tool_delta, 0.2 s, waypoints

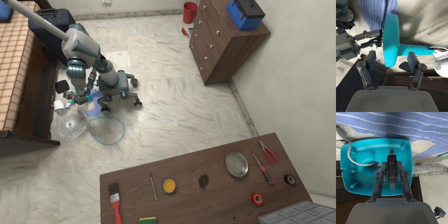R -982 1535 877, -46 74 -49, 70 -4 -72, 23. L -1023 1446 779, -5 88 48, -68 32 -66, 79. Base. Camera 1640, 7 92 37, 100 -7 0

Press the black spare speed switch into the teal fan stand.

R485501527501500501477 L499502537500500501500 B500500500
